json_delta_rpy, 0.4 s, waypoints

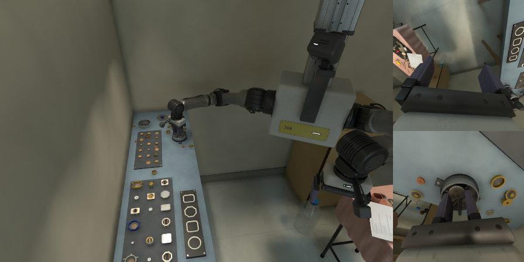R 55 -662 52, 0 0 -100, -36 -93 0, 28. L 580 62 386, 0 0 -100, 0 -100 0, 94. Camera 1078 -129 914, -74 -30 -60, -36 93 -1

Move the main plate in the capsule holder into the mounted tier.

{"right": {"position": {"x": -2.7, "y": 1.1, "z": -14.0}, "rotation": {"roll": 0.0, "pitch": 0.0, "yaw": 3.8}, "grip": 0.26}, "left": {"position": {"x": 0.1, "y": -0.1, "z": 0.0}, "rotation": {"roll": 0.0, "pitch": 0.0, "yaw": 0.4}}}
